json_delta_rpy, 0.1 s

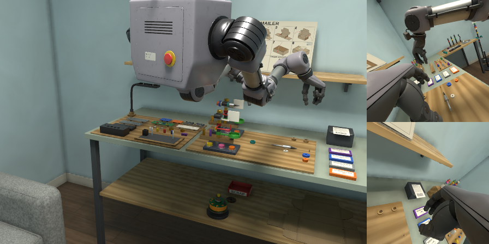R 702 -182 1035, 2 -2 -100, 86 -50 3, 30, tips 15 24 125, 22 69 125, 5 69 125, -11 40 66, -27 38 59. L 616 40 1013, -2 -37 -93, -40 85 -33, 82, tips 15 0 124, 25 -95 126, 5 -99 125, -11 -40 66, -27 -37 59. Base. Camera -745 -732 1377, 69 65 -30, 69 -72 2

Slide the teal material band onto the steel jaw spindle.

{"left": {"position": {"x": -2.0, "y": 0.1, "z": -18.0}, "rotation": {"roll": 2.1, "pitch": -0.3, "yaw": -1.3}, "grip": 0.67, "thumb": {"thumb_x": 0.4, "thumb_y": -3.6, "thumb_z": 0.1}, "index": {"index_x": -0.3, "index_y": 3.5, "index_z": 0.2}, "middle": {"middle_x": 0.0, "middle_y": 3.8, "middle_z": 0.0}}}
